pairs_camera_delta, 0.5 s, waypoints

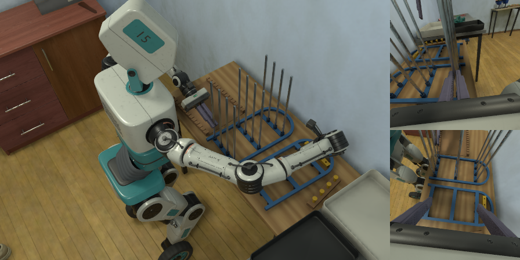R 395 82 1482, -21 17 96, 86 -43 27, 128. L 85 -26 1752, 59 80 -15, -79 52 -33, 8. Base. Camera 2189, -8 -63 -78

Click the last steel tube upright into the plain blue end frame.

L: position x=+0 y=+7 z=+12 rotation rx=+0.7 ry=-1.0 rz=+0.7 grip=-8 | base forward=+0 left=+0 turn_left=+0.0
